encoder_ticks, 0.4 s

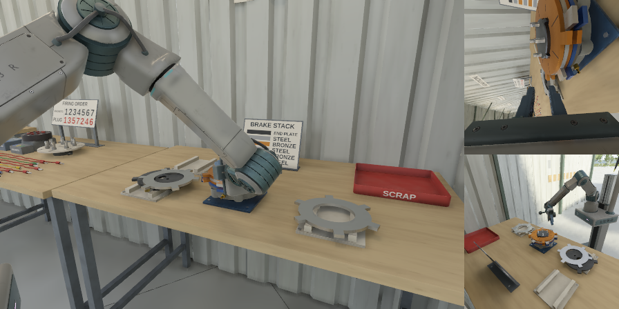R joints -34 54 -41 103 -67 -93 130, 617 246 142, 20 94 -28, -6 -28 -96, 24. Torso joints 510. Base. Camera 260 -327 370, 55 79 -27, 82 -57 -2
1661,2662,1578,3218,1288,992,3528,24,510,0,0,2048

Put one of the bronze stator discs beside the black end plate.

1726,2747,1550,3062,1258,1036,3611,24,512,0,0,2048
